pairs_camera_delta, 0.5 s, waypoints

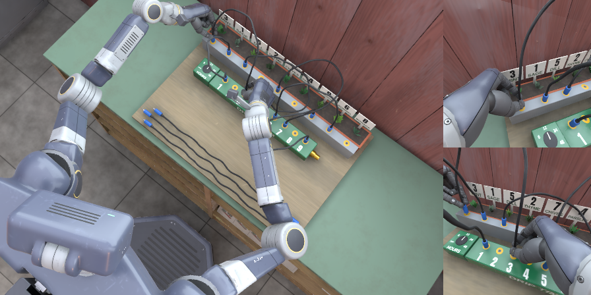R 77 -179 1374, -38 -15 91, 63 -77 13, 0, tips 15 38 125, 17 55 126, 7 44 71, -10 40 63, -21 39 57. L -30 -357 1393, 45 51 73, -64 76 -14, 0, tips 16 -37 125, 17 -55 126, 7 -43 70, -10 -40 62, -21 -39 56. Base. Camera 1363, 1 -28 -96

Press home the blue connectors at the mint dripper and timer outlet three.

R: position x=-1 y=+8 z=+11 rotation rx=-0.1 ry=+0.0 rz=+0.0 thumb thumb_x=+1 thumb_y=+14 thumb_z=-5 index index_x=+2 index_y=-15 index_z=-6 middle middle_x=+0 middle_y=+0 middle_z=-6 ring ring_x=+0 ring_y=+0 ring_z=-5 little little_x=+0 little_y=+0 little_z=-4 | L: position x=-3 y=+5 z=+10 thumb thumb_x=+1 thumb_y=-13 thumb_z=-4 index index_x=+2 index_y=+13 index_z=-5 middle middle_x=+0 middle_y=+0 middle_z=-5 ring ring_x=+0 ring_y=+0 ring_z=-4 little little_x=+0 little_y=-1 little_z=-4
